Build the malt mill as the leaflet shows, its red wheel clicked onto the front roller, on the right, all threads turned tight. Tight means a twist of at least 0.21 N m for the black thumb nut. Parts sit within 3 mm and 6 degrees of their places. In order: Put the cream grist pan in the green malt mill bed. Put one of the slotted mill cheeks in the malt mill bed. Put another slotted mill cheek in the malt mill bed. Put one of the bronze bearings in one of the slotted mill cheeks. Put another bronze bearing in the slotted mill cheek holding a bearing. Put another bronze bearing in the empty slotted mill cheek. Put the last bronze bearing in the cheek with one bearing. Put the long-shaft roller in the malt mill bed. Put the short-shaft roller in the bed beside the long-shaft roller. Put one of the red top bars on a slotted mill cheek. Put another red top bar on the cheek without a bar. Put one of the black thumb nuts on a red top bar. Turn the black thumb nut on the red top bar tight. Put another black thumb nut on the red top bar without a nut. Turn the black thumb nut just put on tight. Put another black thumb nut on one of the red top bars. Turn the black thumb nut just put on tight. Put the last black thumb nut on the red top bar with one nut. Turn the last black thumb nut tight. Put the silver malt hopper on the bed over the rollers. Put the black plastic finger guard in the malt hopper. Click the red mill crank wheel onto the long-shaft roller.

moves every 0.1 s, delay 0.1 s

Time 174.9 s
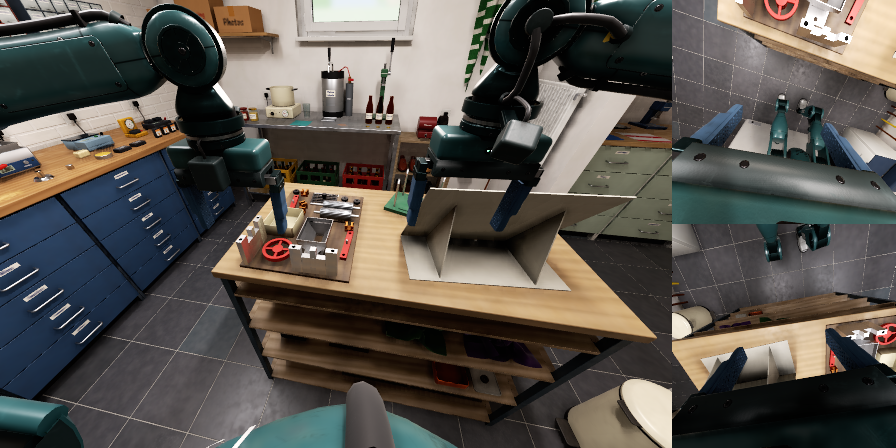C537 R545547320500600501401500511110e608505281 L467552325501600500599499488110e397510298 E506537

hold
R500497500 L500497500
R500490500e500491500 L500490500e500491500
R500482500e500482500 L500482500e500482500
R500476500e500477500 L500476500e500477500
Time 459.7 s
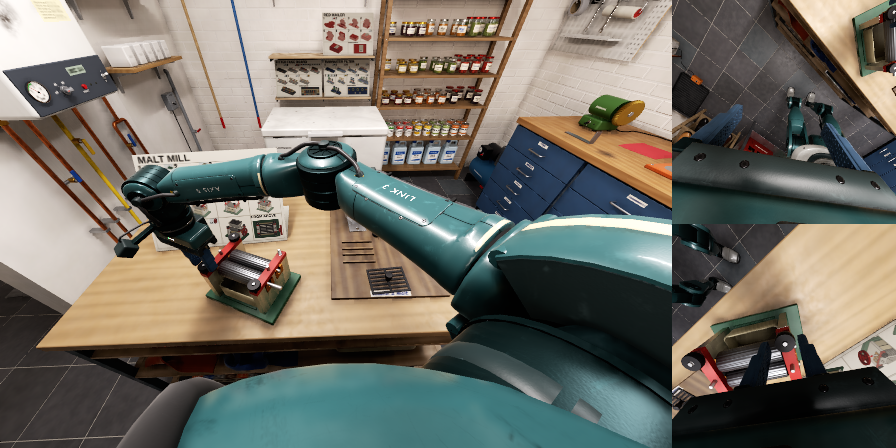C542 R424605336499600502407499538038e499543329 L408550257500600500586500552110e376519193 E468543

hold
R500502500
R500500500
hold
R500500500500500500462
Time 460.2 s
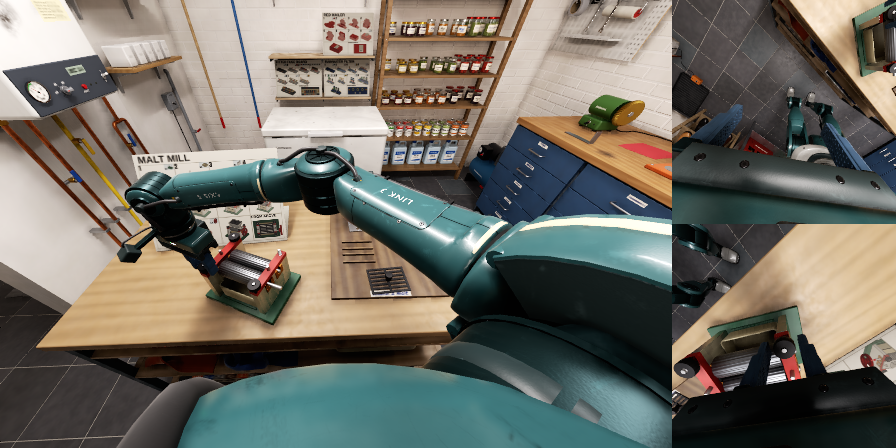C542 R424608336499600502407499538038e499544329 L408550257500600500586500552110e376519193 E468543

hold
hold
hold
hold
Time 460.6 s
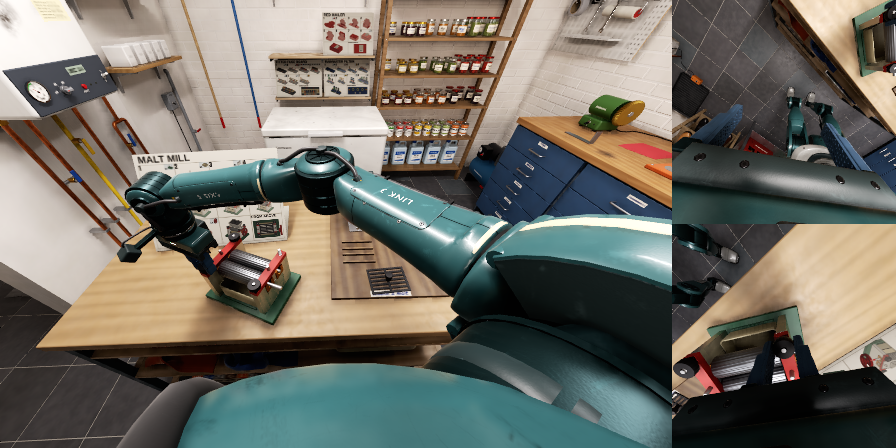C542 R424608336499600502407499538027e499544329 L408550257500600500586500552110e376519193 E468543

hold
R500500500500503500500
R500500500500520500500
R500500500500539500500
R500500499500548500500
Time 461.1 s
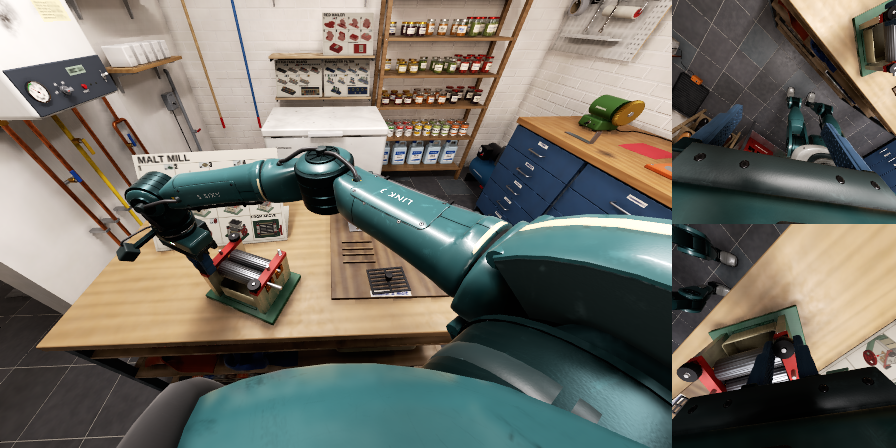C542 R424608336499600502413499549027e499544329 L408550257500600500586500552110e376519193 E468543

R500500499501550501500
R500500499501550501500
R500500500501550501500
R500500500501549501500
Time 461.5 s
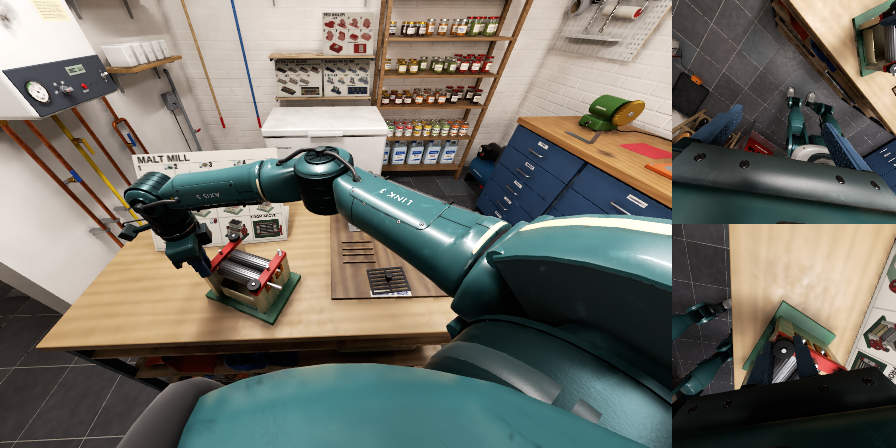C542 R424608336500600502468499595027e498544328 L408550257500600500586500552110e376519193 E468543

R500500500501549501500
R500500500501550501500
R500500500501550501500
R500500500501550501500
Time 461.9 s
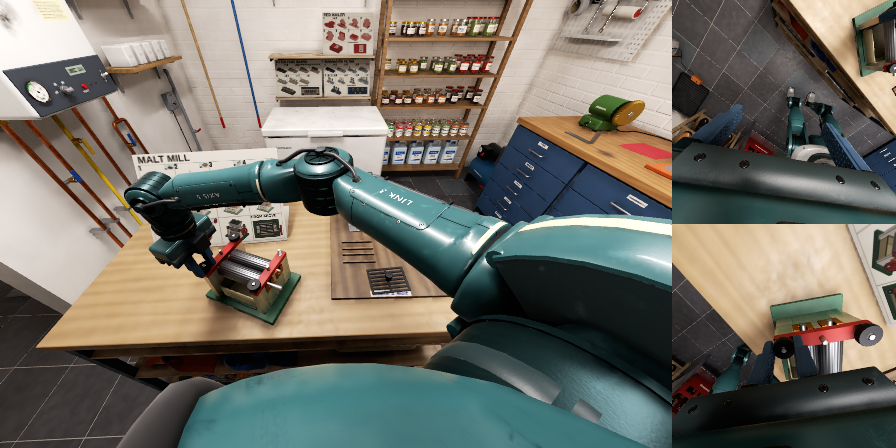C542 R424608335500600501540499592027e498544328 L408550257500600500586500552110e376519193 E468543

R500500500501548501500
R500500500501541500500
R500500500501533500500
R500500500501529500500
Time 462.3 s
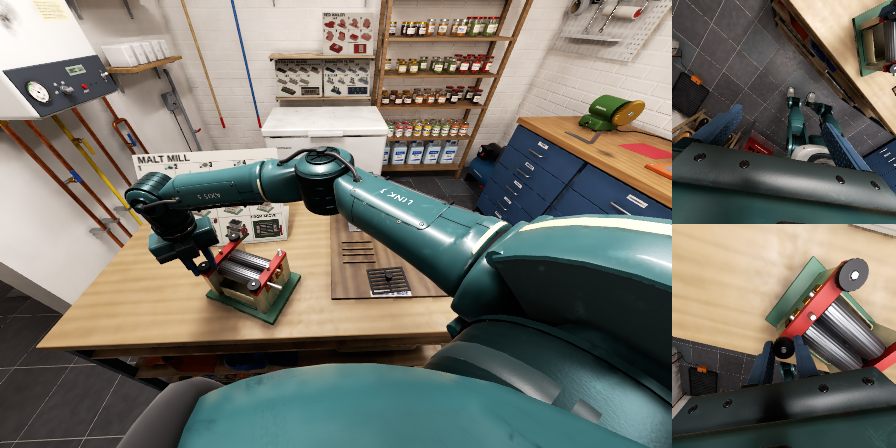C542 R424608335499600501589500545027e499544329 L408550257500600500586500552110e376519193 E468543

R500500500501526500500
R500500500500516500500
hold
hold
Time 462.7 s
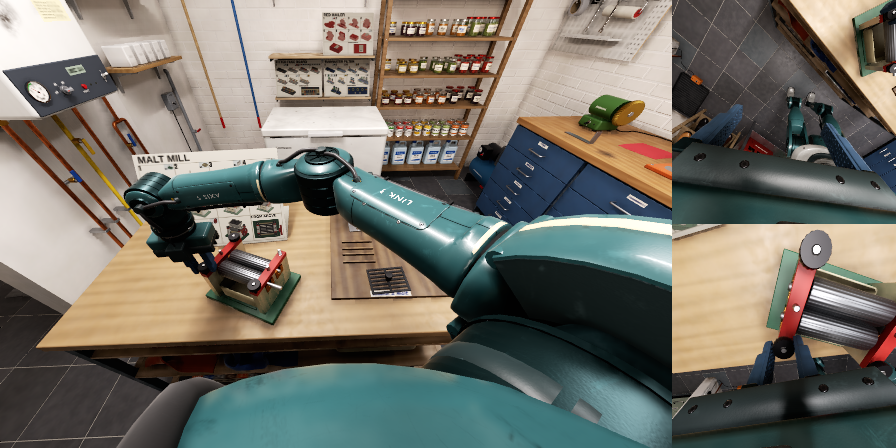C542 R424608335499600502599500512027e499544328 L408550257500600500586500552110e376519193 E468543

R500500500500510500500
R500500500500520500500
R500500500501524500500
R500500500501523500500
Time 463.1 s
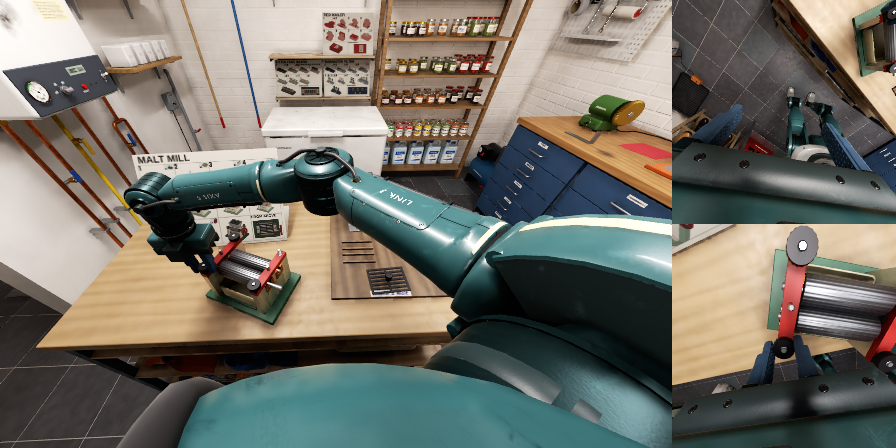C542 R424608335500600502600500497027e498544328 L408550257500600500586500552110e376519193 E468543

R500500500500515500500
hold
hold
R500500500500510500500
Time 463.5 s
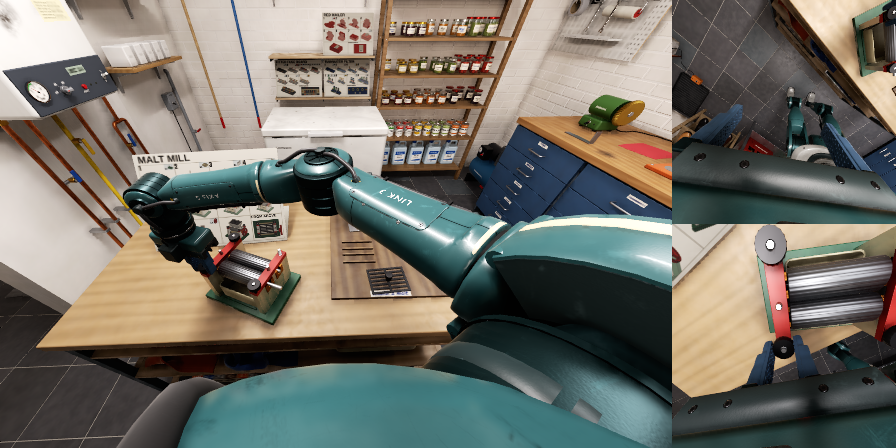C542 R424608335500600502597501475027e498544328 L408550257500600500586500552110e376519193 E468543

R500500500500521501500
R500500500500525501500
R500499500500523500500
R501499500500515500500
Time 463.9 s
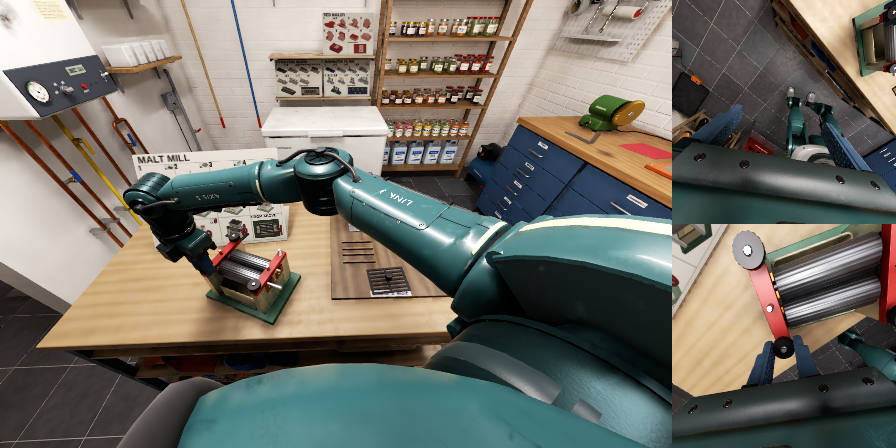C542 R424608335500600502588501453027e498544328 L408550257500600500586500552110e376519193 E468543

hold
hold
hold
R501499501500501500512
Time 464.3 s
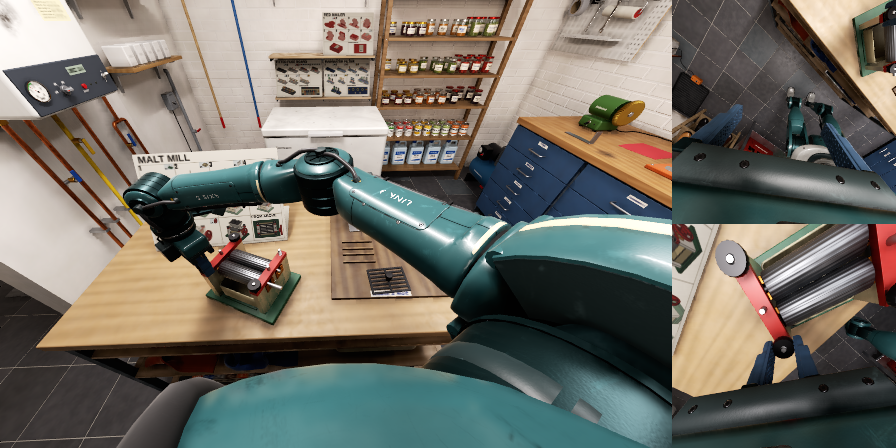C542 R424608335500600502582501442026e499544328 L408550257500600500586500552110e376519193 E468543

hold
hold
hold
hold
hold
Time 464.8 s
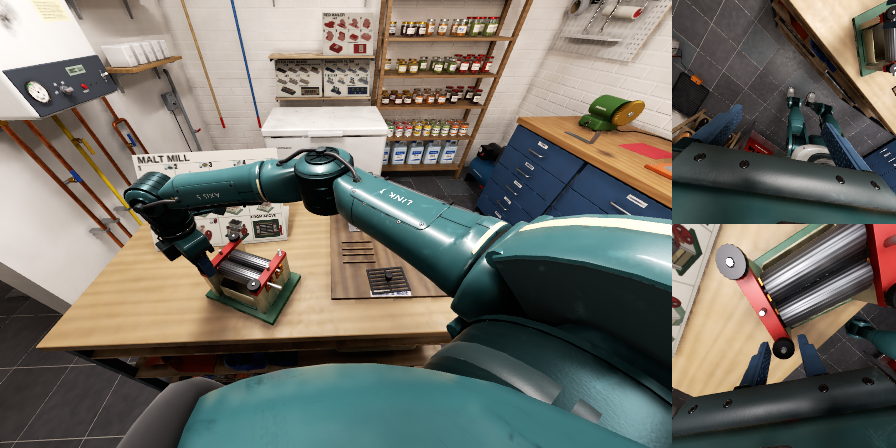C542 R424608336500600502581501442038e499544328 L408550257500600500586500552110e376519193 E468543

hold
R500494499
R500486500
R502479501500498500500
R507476503500495500506
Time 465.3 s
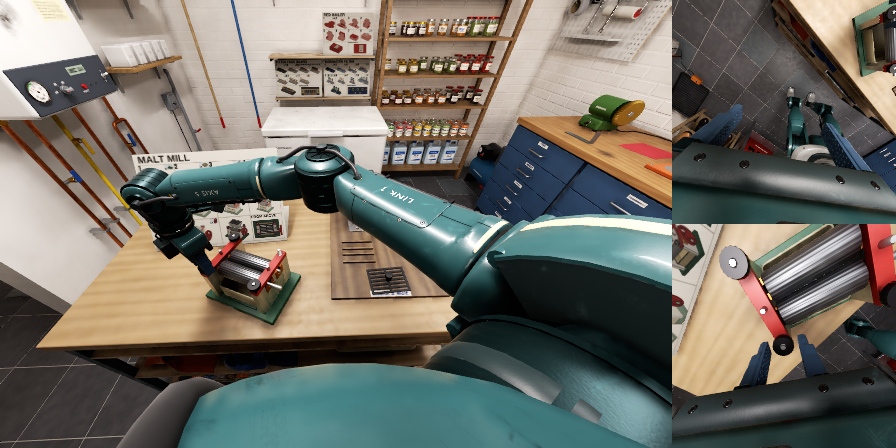C542 R424605336500600502581501442038e499543329 L408550257500600500586500552110e376519193 E468543

R520475510500489500500
R534478517500484500500
R545487522499479499500
R550497524499475499500
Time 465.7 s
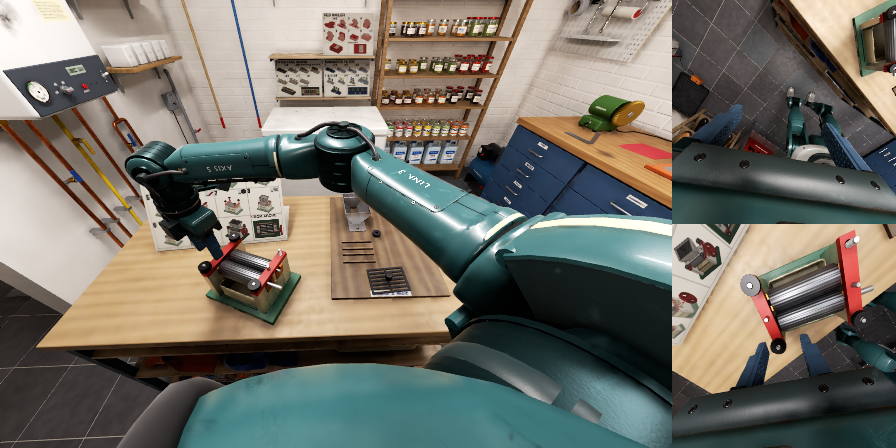C542 R433595339499600502589502455044e508537335 L408550257500600500586500552110e376519193 E468543

R551505524499473499500
R549509523499472499500
R547511522499471499500
R545512522500471499500
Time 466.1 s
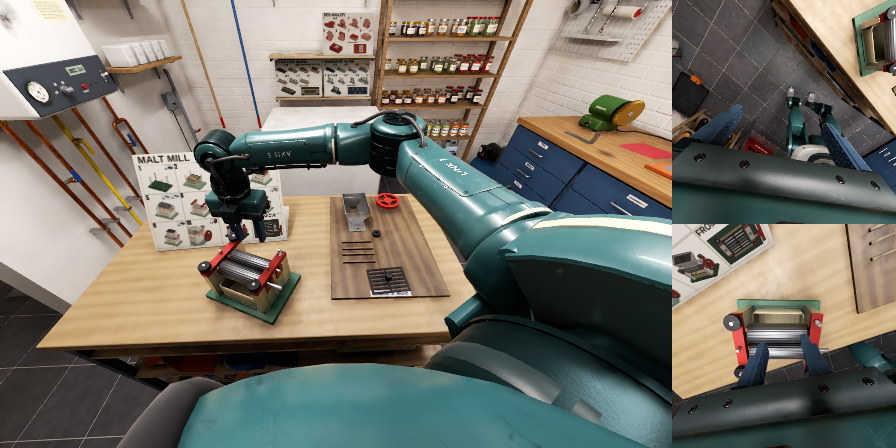C542 R454596349499600501600501492044e529537344 L408550257500600500586500552110e376519193 E468543

R543512521500471499500e539501505
R541512519499471500500
R541512519499472500500
R541513519499472499500
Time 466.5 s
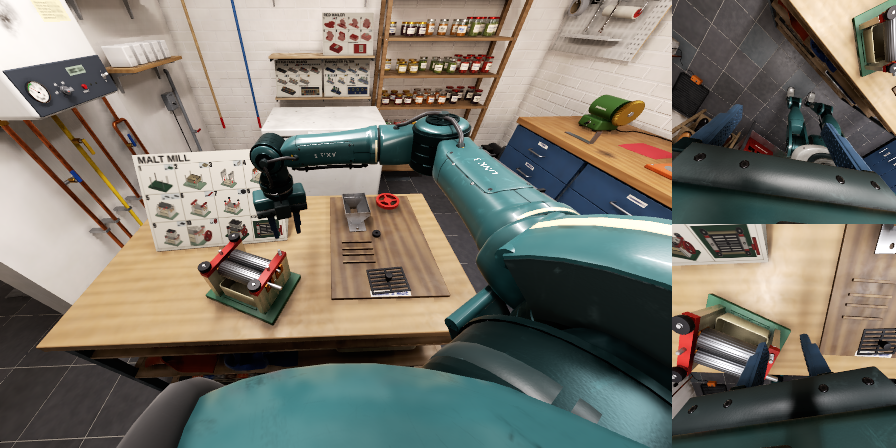C542 R473601358499600501593500536044e547538346 L408550257500600500586500552110e376519193 E468543

R541512520500471499500
R541512520500471500500
R542512520499471500500
R543512520499471500500
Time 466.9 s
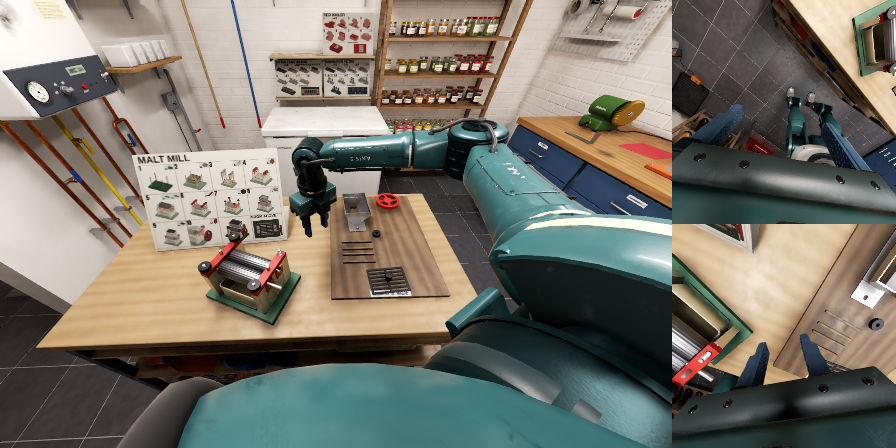C542 R491606367500600501570500571044e562540345 L408550257500600500586500552110e376519193 E468543

R544513521500471500500
R546515522500471500500
R549516523500472499500
R550517524500473499500
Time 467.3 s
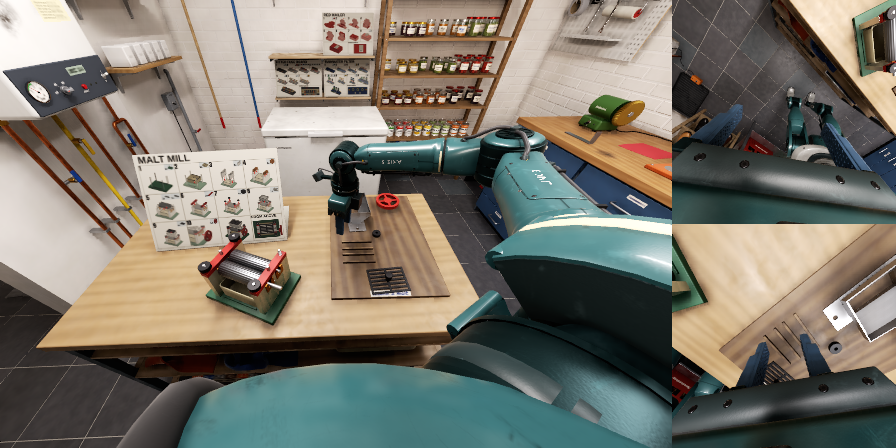C542 R510612376499600500534500594044e575542341 L408550257500600500586500552110e376519193 E468543

R548518523499476500500e518501492
R544519521499479500500
R534519516500484500500
R523519510500490500500
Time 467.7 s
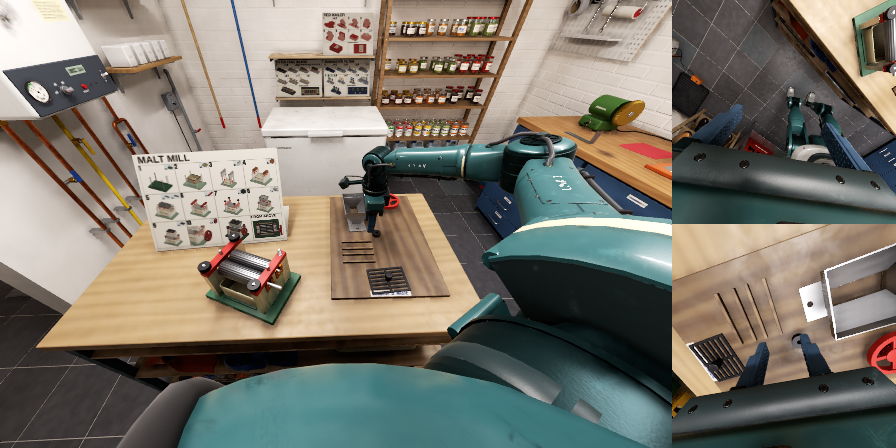C542 R530620385500600500499500600044e583543337 L408550257500600500586500552110e376519193 E468543

R511516505500495500500
R503513501
R499507500
hold
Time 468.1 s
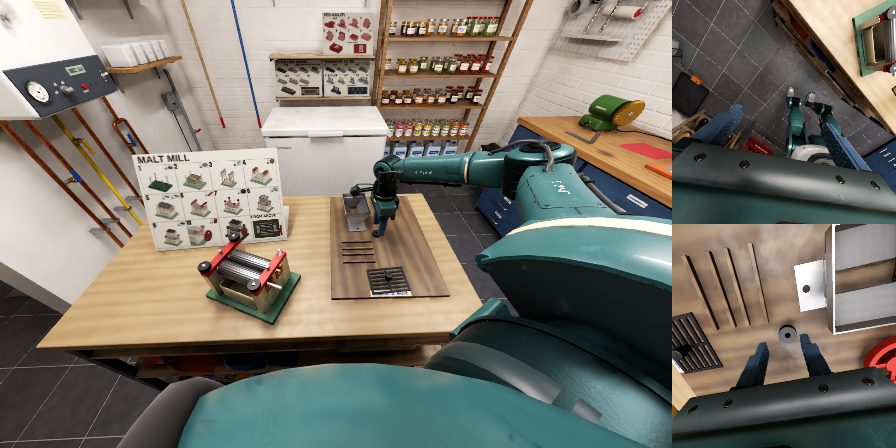C542 R537627388500600500489500599044e584546336 L408550257500600500586500552110e376519193 E468543

hold
R499505503501500500500
R499510506502501501500
R499514504
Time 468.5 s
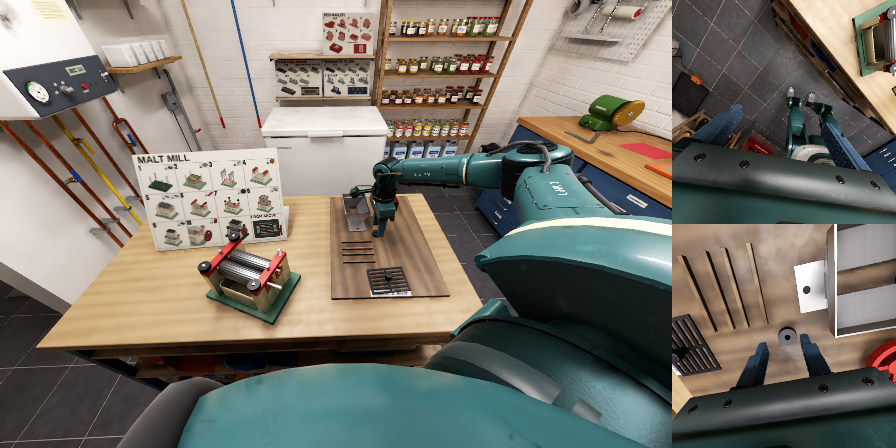C542 R536628389500600500489500599044e583546337 L408550257500600500586500552110e376519193 E468543

R500513501
R500512500
R500509500
R500505500
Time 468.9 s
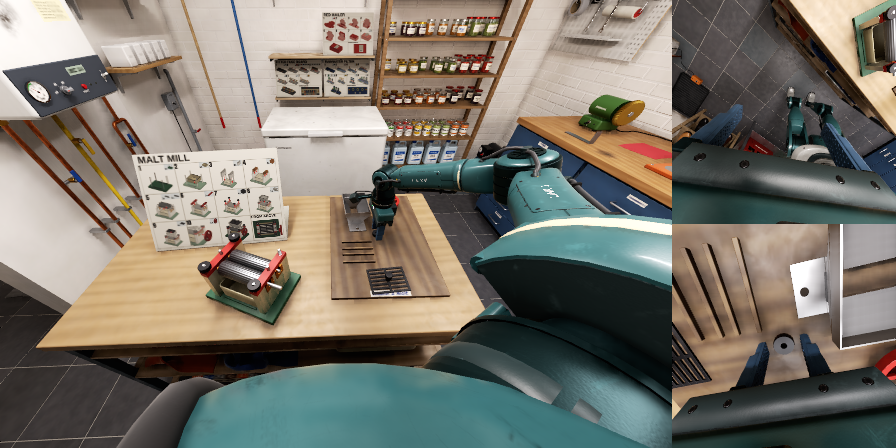C542 R536634390499600501490498600044e582549337 L408550257500600500586500552110e376519193 E468543

R500502500
hold
R500500500500500500460
R500500500500500500460
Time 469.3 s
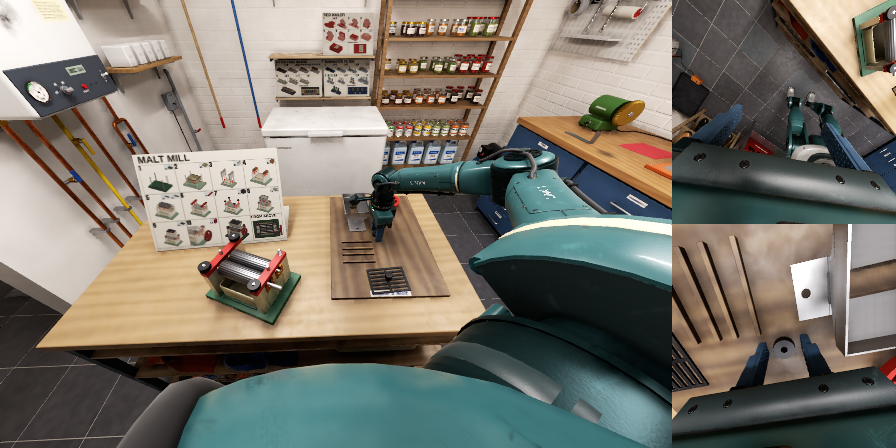C542 R536635390499600502490498600044e581549337 L408550257500600500586500552110e376519193 E468543

R500500500500500500460
R500500500500500500467
hold
hold
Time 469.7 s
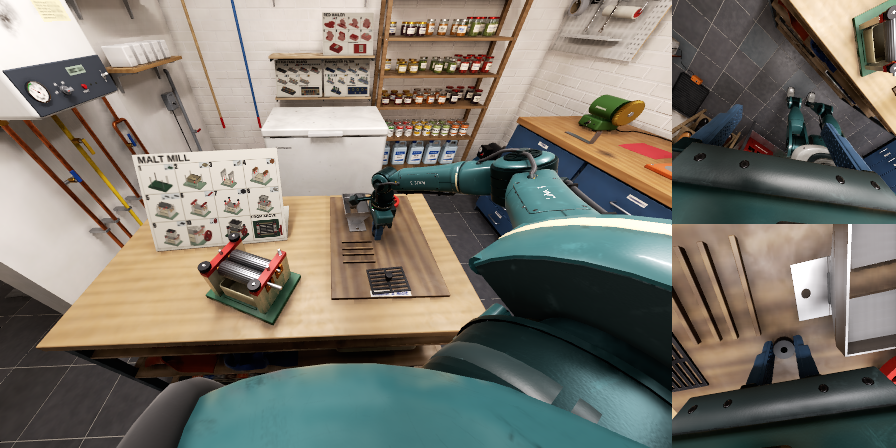C542 R536635390499600502490498599027e581549337 L408550257500600500586500552110e376519193 E468543

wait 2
R500493500
R499485500500499500500
R496476499500495500500
R492470495500489500500
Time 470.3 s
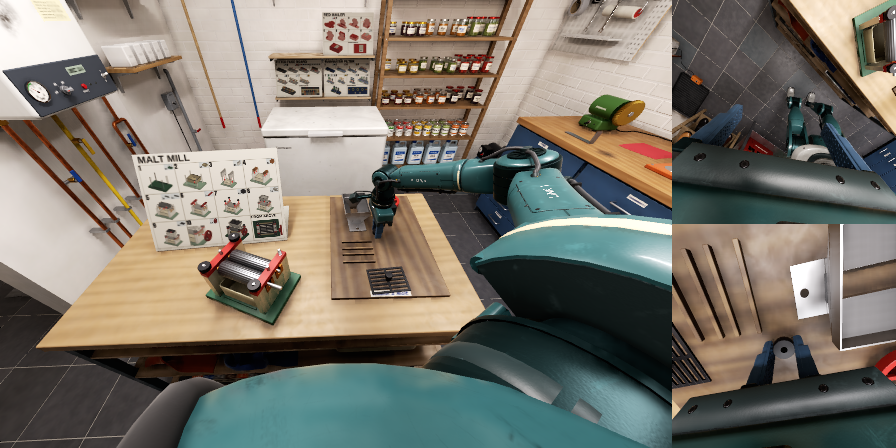C542 R536632390499600502490498599027e582548337 L408550257500600500586500552110e376519193 E468543

R483467490500482500500
R474467485499476499500
R469471482499472499500
R468477481499471500500
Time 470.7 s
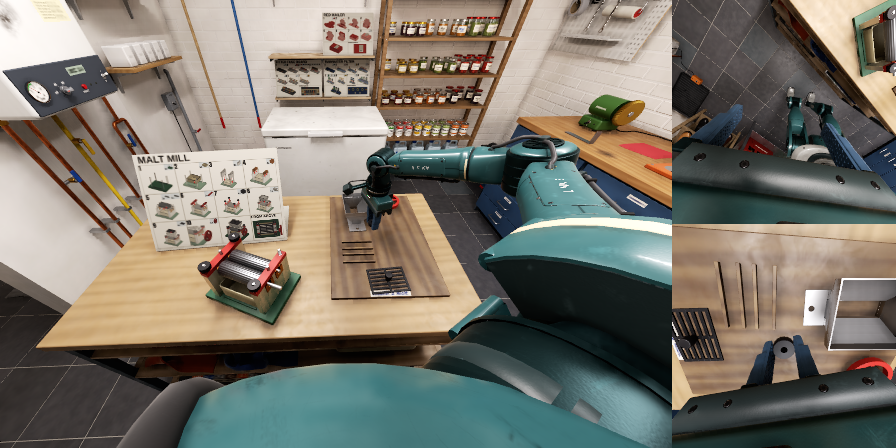C542 R529618386499600502465498594027e584544337 L408550257500600500586500552110e376519193 E468543

R469482481499471500500e489490506
R470485482500471500500e486491507
R470487482500472500500e486497506
R470488482499472500500e483498507
